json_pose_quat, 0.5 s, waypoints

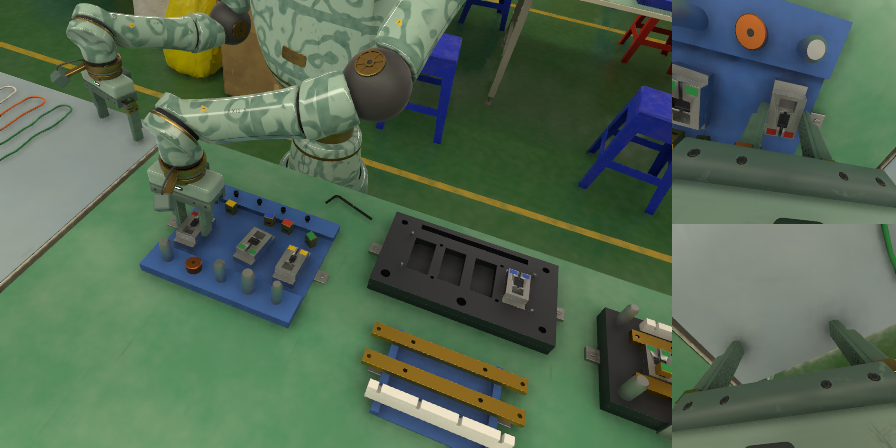R 359 -310 13, 0 0 -100, 0 -100 0, 110. L 464 49 32, 0 0 -100, 29 -96 0, 38. Base. Camera 794 529 644, -59 -35 -73, -60 80 11
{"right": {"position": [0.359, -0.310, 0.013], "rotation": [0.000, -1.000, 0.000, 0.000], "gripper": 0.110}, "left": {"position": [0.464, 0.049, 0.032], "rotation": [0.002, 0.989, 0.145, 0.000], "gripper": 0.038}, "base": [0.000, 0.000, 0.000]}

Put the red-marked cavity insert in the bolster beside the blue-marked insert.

{"right": {"position": [0.359, -0.310, 0.014]}, "left": {"position": [0.447, 0.078, 0.082], "rotation": [-0.003, 0.990, 0.140, -0.001], "gripper": 0.000}, "base": [0.000, 0.000, -0.001]}
